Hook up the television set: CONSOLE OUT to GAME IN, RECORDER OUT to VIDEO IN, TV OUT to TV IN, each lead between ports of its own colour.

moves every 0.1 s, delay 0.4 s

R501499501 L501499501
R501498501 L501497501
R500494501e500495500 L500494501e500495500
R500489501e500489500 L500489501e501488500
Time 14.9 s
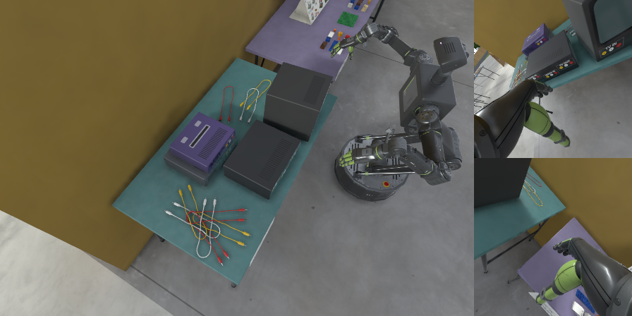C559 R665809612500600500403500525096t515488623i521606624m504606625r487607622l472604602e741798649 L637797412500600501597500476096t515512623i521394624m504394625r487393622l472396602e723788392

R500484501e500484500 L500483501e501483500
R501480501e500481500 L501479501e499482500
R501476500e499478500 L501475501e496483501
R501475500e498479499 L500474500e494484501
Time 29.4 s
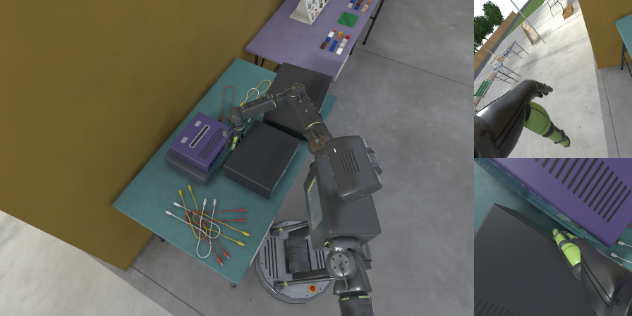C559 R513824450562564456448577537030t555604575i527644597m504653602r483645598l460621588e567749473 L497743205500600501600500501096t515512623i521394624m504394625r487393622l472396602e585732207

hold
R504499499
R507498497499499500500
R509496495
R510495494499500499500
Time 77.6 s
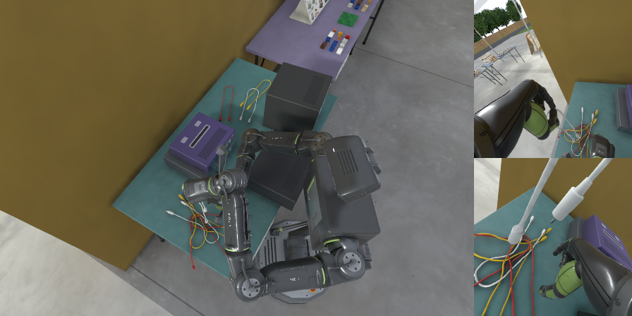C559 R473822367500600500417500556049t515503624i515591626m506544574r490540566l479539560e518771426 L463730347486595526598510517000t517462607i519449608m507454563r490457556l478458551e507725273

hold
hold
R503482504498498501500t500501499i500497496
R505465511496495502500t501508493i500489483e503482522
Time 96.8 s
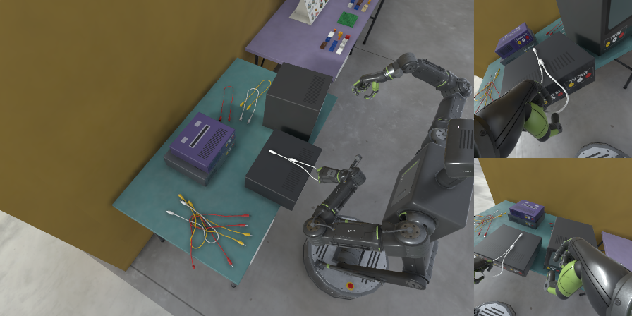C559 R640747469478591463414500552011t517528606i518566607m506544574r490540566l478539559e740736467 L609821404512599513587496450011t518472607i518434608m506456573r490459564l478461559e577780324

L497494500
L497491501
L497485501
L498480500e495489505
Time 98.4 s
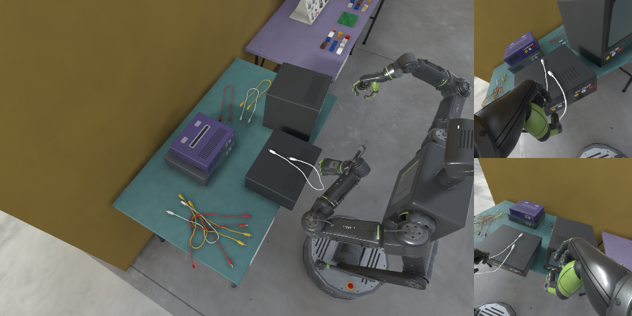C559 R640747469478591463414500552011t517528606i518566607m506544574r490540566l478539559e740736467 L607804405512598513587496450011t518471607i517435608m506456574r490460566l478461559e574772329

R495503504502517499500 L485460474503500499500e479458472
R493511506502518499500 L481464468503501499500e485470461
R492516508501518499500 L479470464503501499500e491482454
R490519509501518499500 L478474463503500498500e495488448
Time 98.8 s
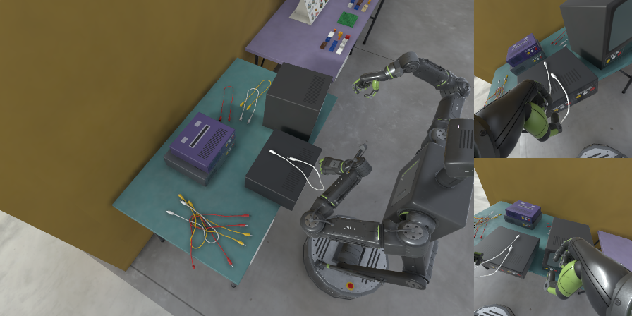C559 R640745470476591465418500557011t517528606i518566607m506544574r490540566l478539559e739736468 L606797403512598514587497450011t518471607i517435608m506456574r490460566l478461559e572768328

R489520510502518498500 L477476462503500498500e499488441
R489522511502518498500 L476478460503500499500
R488523512501519499500 L475480459503500499500
R488523512501518499500 L476481460502500499500
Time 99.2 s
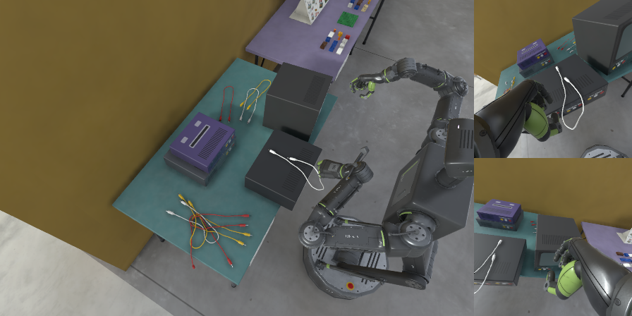C559 R636750474469592475438500579011t517528606i518566607m506544574r490540566l478539559e736736470 L596780389514597520586498449011t518471607i517435608m506456574r490460566l478461559e564753305

R488523513502518498500 L476481459502500499500
R489521512501516498500 L475482459503501499500
R490517509501513499500 L475482459503501499500
R495509504501507499500 L476482460502500499500
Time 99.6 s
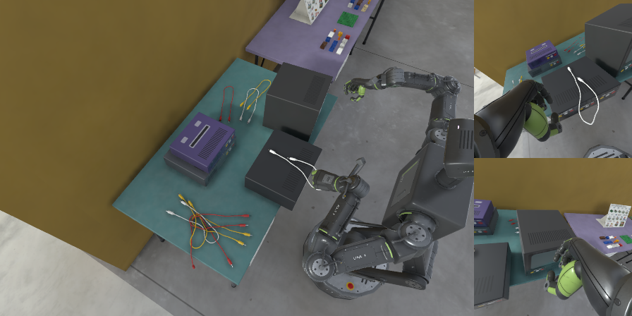C559 R630760481465593485462501593011t517528606i518566607m506544574r490540566l478539559e728739474 L585771372516596524586498450011t518471607i517435608m506456574r490460566l478461559e569748278

R499502501 L476481460502500499500
R501499500500501500500 L476481460503500499500
L476481461503500498500
L476480462503500498500
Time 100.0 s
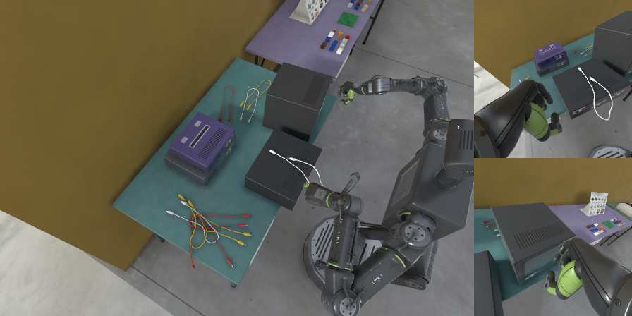C559 R626769486465594493482500598011t517528606i518566607m506544574r490540566l478539559e721742476 L575764357518594528586499449011t518471607i517435608m506456574r490460566l478461559e579744258

L477480464503500499500
L480481468503500499500
L484484473503501499500
L491490484
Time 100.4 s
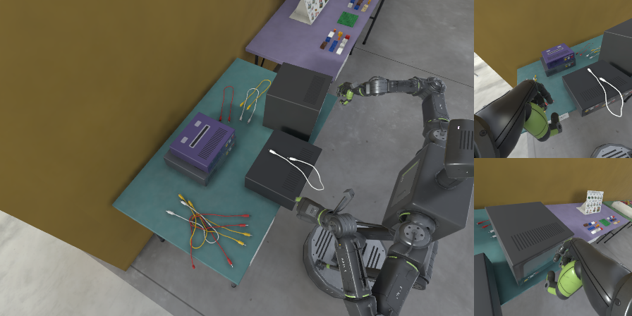C559 R625769486465594494484500599011t517528606i518566607m506544574r490540566l478539559e720743476 L564756339520593532586499449011t518471607i517435608m506456574r490460566l478461559e596737242

L498497495501500500500
hold
hold
hold
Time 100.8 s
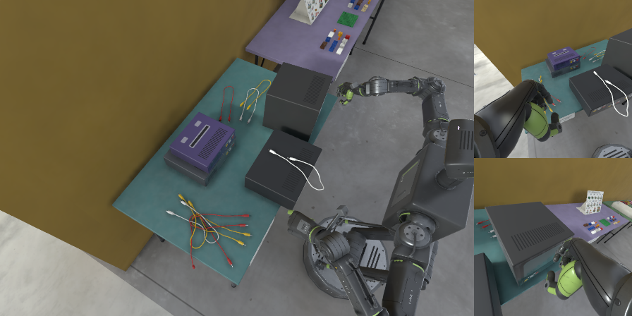C559 R625769486466594494484500599011t517528606i518566607m506544574r490540566l478539559e720743476 L555748325522591536586500448011t518471607i517435608m506456574r490460566l478461559e604734236

hold
R501499500 L501499501
R502499501
hold
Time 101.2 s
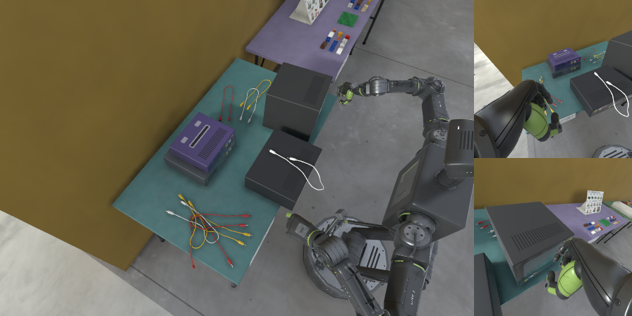C559 R625769486466594494484500599011t517528606i518566607m506544574r490540566l478539559e720743476 L554747324522590537586501448011t518471607i517435608m506456574r490460566l478461559e605733236

hold
hold
B500502500
B502509500
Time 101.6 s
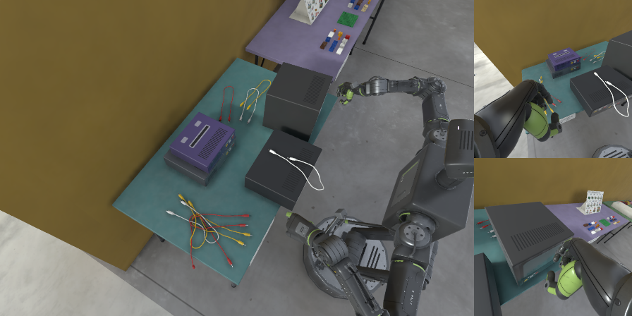C559 R626769486466594494484500599011t517528606i518566607m506544574r490540566l478539559e720743476 L554747325522590537586500448011t518471607i517435608m506456574r490460566l478461559e605734236

L501500499 B504518500
B506527500
B507536500
B509544501
B510551501
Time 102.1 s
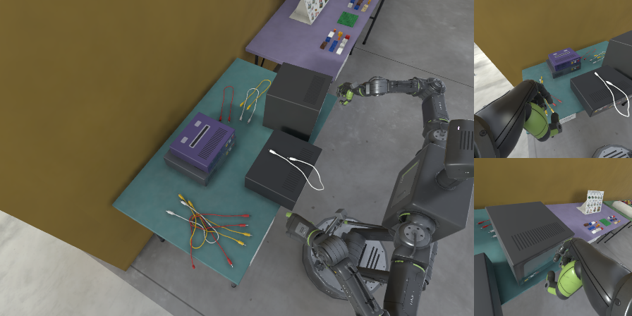C559 R625770485465594494484500599011t517528606i518566607m506544574r490540566l478539559e719743475 L553747324521591537586501448011t518471607i517435608m506456574r490460566l478461559e604734235

B511555500
B512558500
B513561501
B513561501
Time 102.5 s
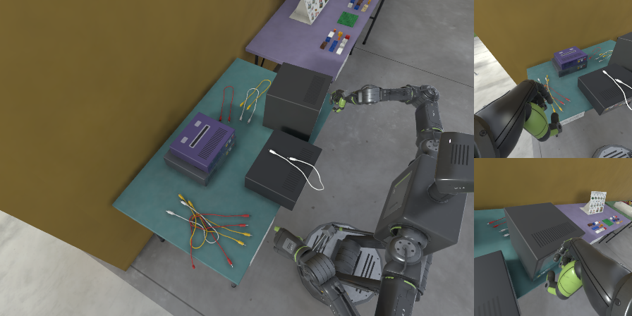C559 R610769469465594494484500599011t517528606i518566607m506544574r490540566l478539559e704743459 L539747307521590537586501449011t518471607i517435608m506456574r490460566l478461559e590733219

B512561500
B511558500
B511554500
B510549500
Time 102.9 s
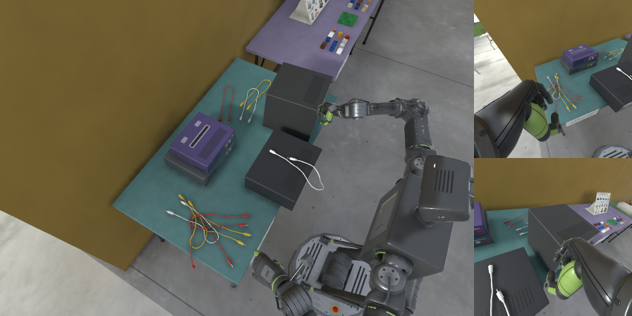C559 R592769450466594494484500599011t517528606i518566607m506544574r490540566l478539559e686743440 L521747288521590537586501449011t518471607i517435608m506456574r490460566l478461559e572733199

B509541500
B507534501
R502500502 B505525501
B503517500
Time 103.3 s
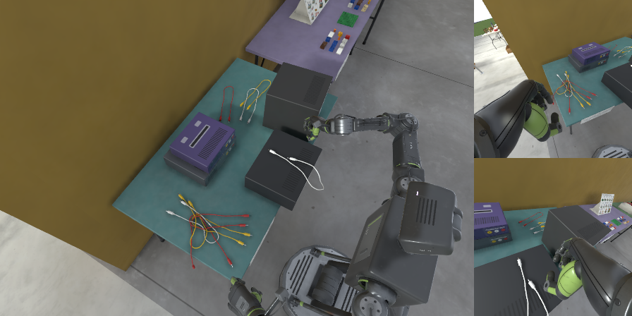C559 R575769431466594495484500599011t517528606i518566607m506544574r490540566l478539559e670743422 L503748269522590537586500449011t518471607i517435608m506456574r490460566l478461559e555733181

B502507500
hold
hold
hold
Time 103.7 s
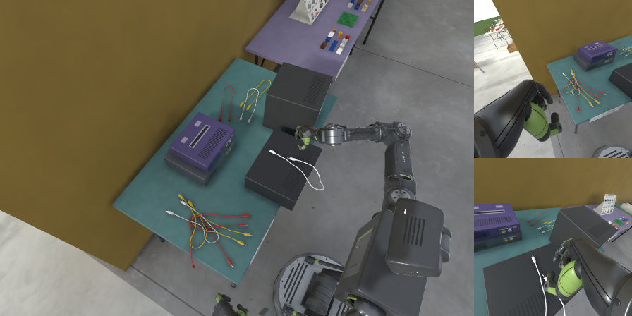C559 R566769422466594494484500599011t517528606i518566607m506544574r490540566l478539559e662742413 L495748260522590537586500449011t518471607i517435608m506456574r490460566l478461559e547734172

hold
hold
hold
hold
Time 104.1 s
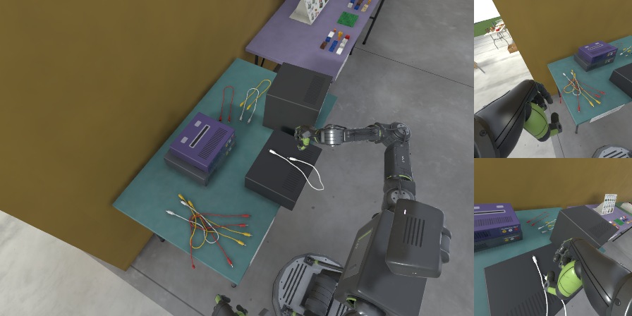C559 R567769423466594494484500599011t517528606i518566607m506544574r490540566l478539559e661743413 L496747261521590537586501449011t518471607i517435608m506456574r490460566l478461559e547734172

hold
R497506504500505500500
R493514507500510499500
R489521510500513498500
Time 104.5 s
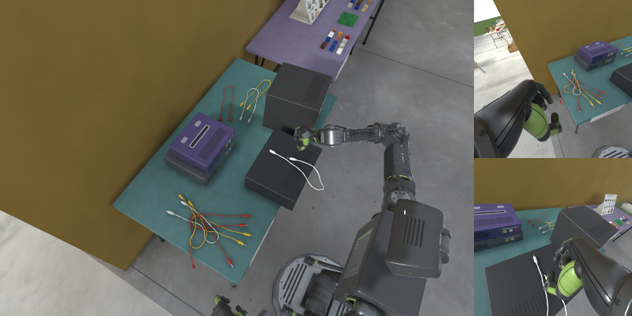C559 R566769422466594494484500599011t517528606i518566607m506544574r490540566l478539559e661743413 L495748260522590537586500449011t518471607i517435608m506456574r490460566l478461559e547733172

R486524512501517498500
R485526513501518499500
R486527513500518499500
R487528512500518498500
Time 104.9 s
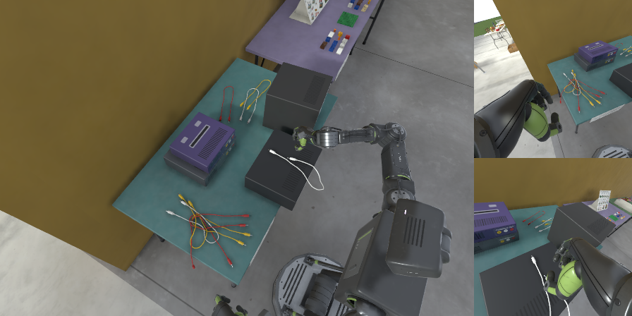C559 R564774424466594497493500600011t517528606i518566607m506544574r490540566l478539559e657744413 L496747260521590537586501449011t518471607i517435608m506456574r490460566l478461559e547733172

R487529511500518498500
R488531509500518499500
R489534507500518499500e470514494
R490538505500516498500
